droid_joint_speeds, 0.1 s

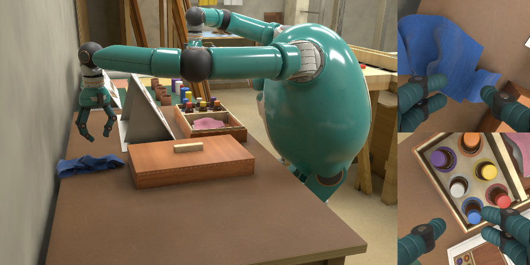R joints 107 58 -68 113 104 -95 -6, 412 -110 180, 0 -1 -100, 9 100 -1, 35, tips 0 -27 145, 12 25 146, -12 26 146. L joints 94 58 -68 49 -90 92 -121, 627 382 102, 1 1 -100, -67 -74 -1, 34, tips 0 26 145, 12 -25 147, -12 -25 146. Torso joints 454. Base. Camera 166 1400 502, 14 -93 -34, -99 -15 0

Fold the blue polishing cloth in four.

[0.00, 0.00, 0.00, 0.00, 0.00, 0.00, 0.00, 0.72, 0.000, 0.000, 0.000, 0.000, 0.000, 0.000, 0.000, 0.000, 0.000, -0.04, -0.18, -0.01, -0.17, -0.04, -0.14, -0.24, 0.73, 0.000, 0.000, 0.000, 0.000, 0.000, 0.000, 0.000, 0.011, 0.000, 0.000, 0.000, 0.000, 0.00]
